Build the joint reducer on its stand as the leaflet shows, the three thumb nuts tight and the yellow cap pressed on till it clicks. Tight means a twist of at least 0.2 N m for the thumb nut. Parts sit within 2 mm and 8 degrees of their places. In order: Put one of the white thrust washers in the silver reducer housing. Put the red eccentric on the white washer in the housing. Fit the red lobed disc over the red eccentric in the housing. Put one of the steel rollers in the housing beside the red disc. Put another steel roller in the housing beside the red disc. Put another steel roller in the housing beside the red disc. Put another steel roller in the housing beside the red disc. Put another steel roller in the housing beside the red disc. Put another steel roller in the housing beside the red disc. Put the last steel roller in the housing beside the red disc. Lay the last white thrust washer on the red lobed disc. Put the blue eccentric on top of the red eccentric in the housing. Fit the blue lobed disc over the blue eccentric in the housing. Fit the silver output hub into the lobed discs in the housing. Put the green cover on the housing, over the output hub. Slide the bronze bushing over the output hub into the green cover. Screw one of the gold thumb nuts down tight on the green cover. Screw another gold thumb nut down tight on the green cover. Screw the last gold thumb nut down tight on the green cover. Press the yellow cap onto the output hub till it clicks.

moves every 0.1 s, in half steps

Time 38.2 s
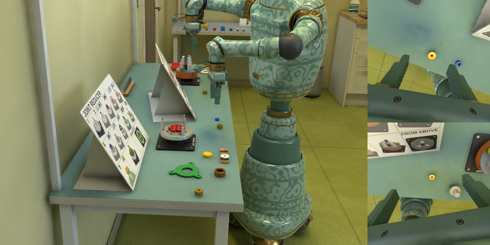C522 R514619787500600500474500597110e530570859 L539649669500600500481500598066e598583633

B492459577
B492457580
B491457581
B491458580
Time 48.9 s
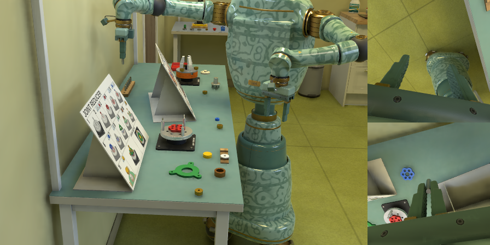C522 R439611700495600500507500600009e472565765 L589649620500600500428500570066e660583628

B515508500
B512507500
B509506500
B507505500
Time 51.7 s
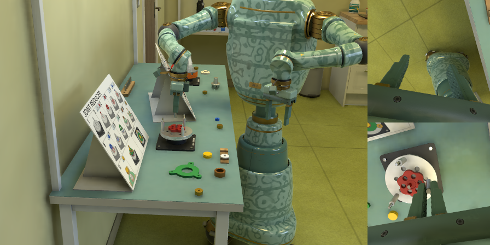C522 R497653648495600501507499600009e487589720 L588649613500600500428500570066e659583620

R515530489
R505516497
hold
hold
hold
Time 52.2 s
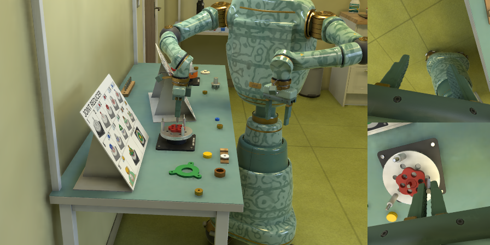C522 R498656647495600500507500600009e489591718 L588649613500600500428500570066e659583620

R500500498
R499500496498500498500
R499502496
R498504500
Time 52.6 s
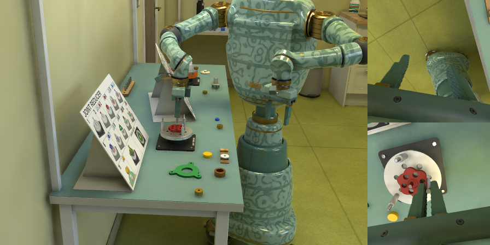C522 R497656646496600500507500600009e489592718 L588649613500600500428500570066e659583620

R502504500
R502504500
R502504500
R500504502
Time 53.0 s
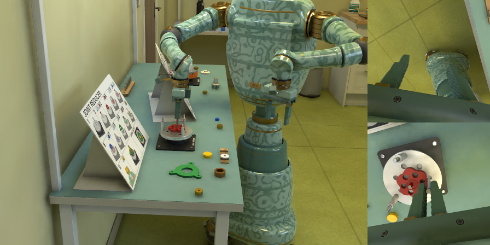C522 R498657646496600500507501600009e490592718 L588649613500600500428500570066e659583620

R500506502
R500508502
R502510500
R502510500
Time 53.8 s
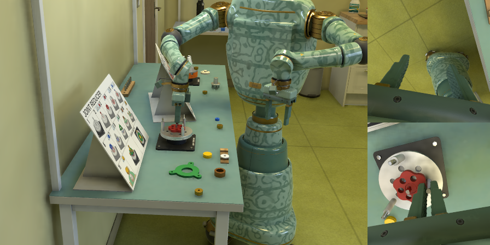C522 R497662646496600500507500600009e490595717 L588649613500600500428500570066e659583620

R502510500
hold
hold
hold
R500500500500500500510
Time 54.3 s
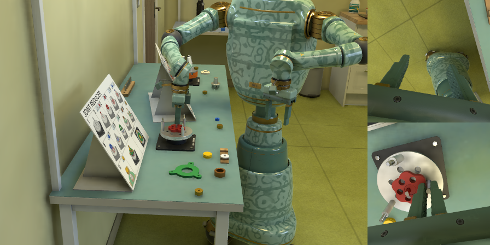C522 R497663646495600500507500600009e491595717 L588649613500600500428500570066e659583620

R500500500500500500506
hold
R502498502
hold
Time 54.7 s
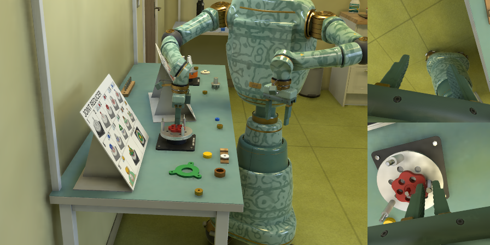C522 R498663646496600500507500600015e491595717 L588649613500600500428500570066e659583620

hold
hold
R500476500
R495454503
R480436516500500498500
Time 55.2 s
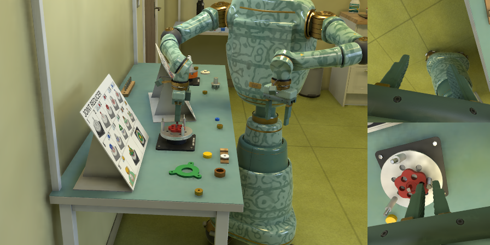C522 R497658646495600500507501600015e490593718 L588649613500600500428500570066e659583620

R463430531
R441432549
R423436564500500498500
R411436573e453466576
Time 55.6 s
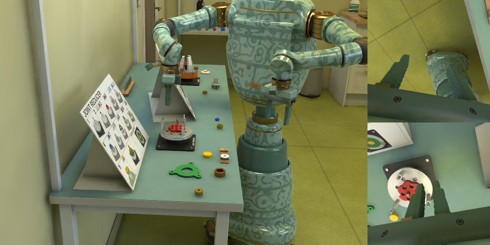C522 R486644656496600499506501600015e480584728 L588649613500600500428500570066e659583620

R411438575503500496500e462468574
R411438573
R411436571500502498500
R409434573500502498500
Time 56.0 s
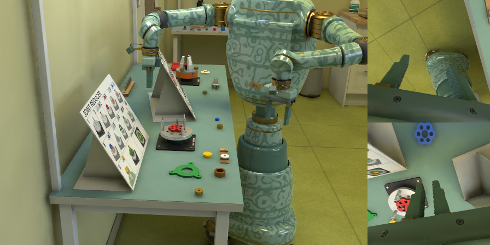C522 R466631671498600499507501600015e473577744 L588649613500600500428500570066e659583620

R411436573
R416440570502500498500
R419442565500500498500
R431450557500500498500
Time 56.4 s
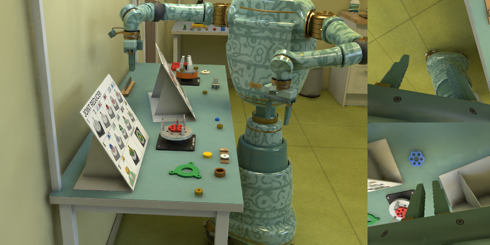C522 R448618685499600499507501600015e471569755 L588649613500600500428500570066e659583620

R443458547502500498500
R460472533
R475482519
R488490510
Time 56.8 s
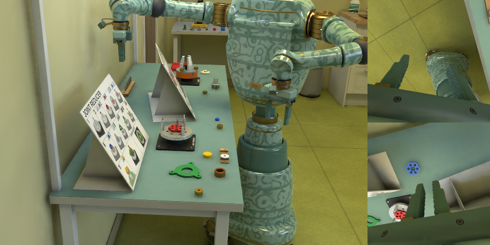C522 R439612693500600500506500600015e471565757 L588649613500600500428500570066e659583620

hold
hold
R502500500
hold
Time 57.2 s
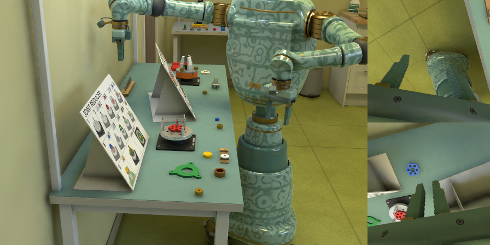C522 R438611693500600500506500600015e471565757 L588649613500600500428500570066e659583620

B496498500
B490494500
B482489500
B475484501
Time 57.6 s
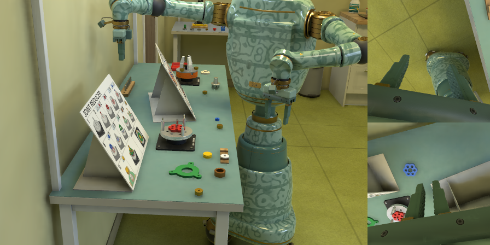C522 R439611697500600501506499600015e471565762 L589649617500600500428500570066e660583625

B468480501
B463477501
B459474500
B456473500
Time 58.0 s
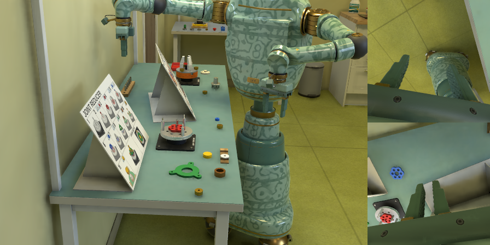C522 R440611715500600500506500600015e472565780 L590649635500600500428500569066e661583643

B453471501
B453471501
B453471501
B456473501
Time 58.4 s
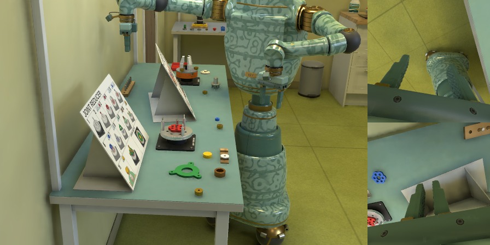C522 R441611738500600500506500600015e473565803 L591649659500600500428500569066e662583666

B460475501
B464478500
B470481500
B477485500
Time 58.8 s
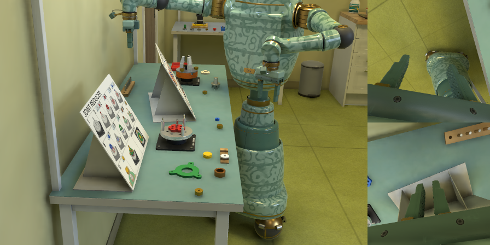C522 R442611757500600500506500600015e474565820 L592648677500600500428500569066e663583684

B483490500
B491495500
hold
hold
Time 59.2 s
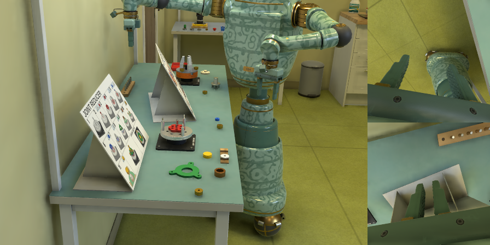C522 R442611762500600500506500600015e474565826 L593648682500600500428500569066e663583690

hold
hold
hold
hold
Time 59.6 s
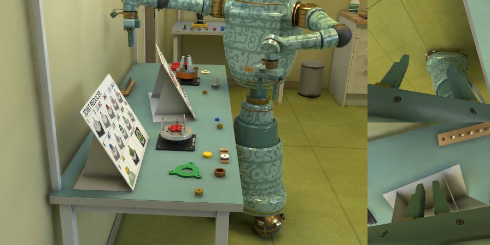C522 R442611762500600500506500600015e474565826 L592649682500600500428500569066e663583690

R500502502500500500507
R496520511
R493544525500500502500
R485574542
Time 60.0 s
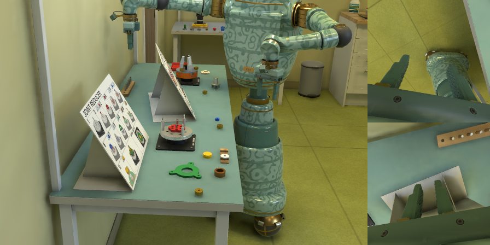C522 R441616764499600500506500600022e474567828 L592649682500600500428500569066e663583690

R480598557500502502500
R477610563499502504500
R476616566
R477612563499500504500
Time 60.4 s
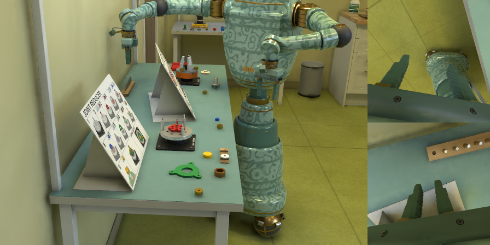C522 R436638776497600500507500600022e473577839 L592649682500600500428500569066e663583690

R477610561
R481596551499500504500
R485580542
R491556525
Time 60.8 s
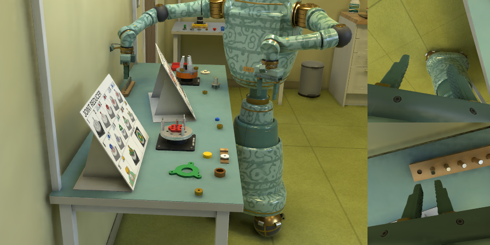C522 R432660787495600500507500600022e474585844 L592649682500600500428500569066e663583690

R496536511
R499516504
hold
hold
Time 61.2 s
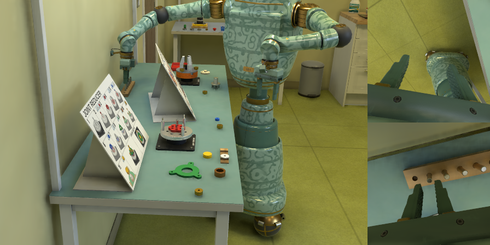C522 R431665788495600500507500600022e475586844 L592649682500600500428500569066e663583690

hold
R497518504
R493534505502500500500
R495536505
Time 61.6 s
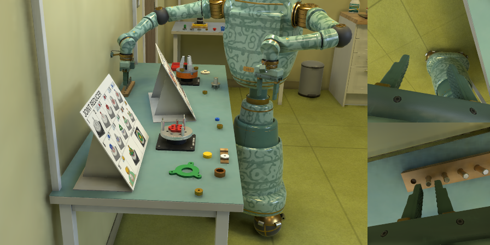C522 R430668789495600501507500600022e475588842 L592649682500600500428500569066e663583690

R500528502
R500516500
hold
hold
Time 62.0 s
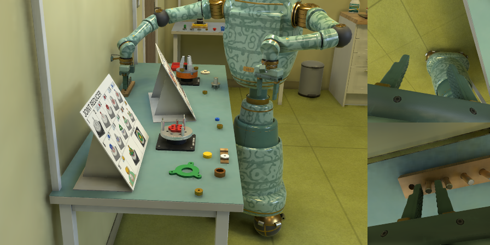C522 R430672789495600501507500600022e475590841 L592649682500600500428500569066e663583690

hold
R502498502500500500478
hold
hold
hold
